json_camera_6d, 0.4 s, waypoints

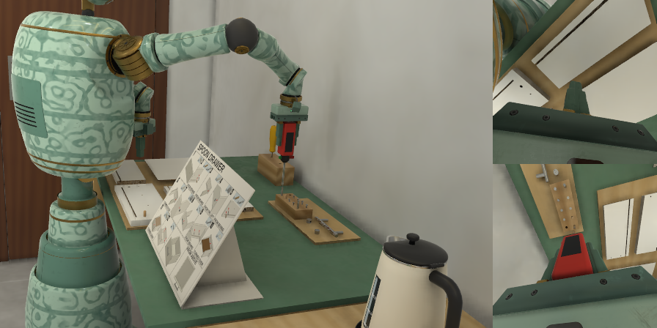R 128 -71 1768, -8 95 30, -93 4 -36, 42. L -377 -38 1959, -7 96 28, 50 -21 84, 0. Base. Camera 644, 7 -96 -28
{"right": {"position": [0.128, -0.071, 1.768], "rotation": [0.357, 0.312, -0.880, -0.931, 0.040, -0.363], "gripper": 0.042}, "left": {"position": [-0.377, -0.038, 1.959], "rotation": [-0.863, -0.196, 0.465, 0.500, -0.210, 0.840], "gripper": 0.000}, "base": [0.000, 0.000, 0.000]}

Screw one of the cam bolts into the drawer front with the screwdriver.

{"right": {"position": [0.128, -0.071, 1.768], "rotation": [0.357, 0.310, -0.881, -0.931, 0.037, -0.364], "gripper": 0.032}, "left": {"position": [-0.377, -0.037, 1.960], "rotation": [-0.863, -0.197, 0.465, 0.500, -0.210, 0.840], "gripper": 0.000}, "base": [0.000, 0.000, 0.001]}
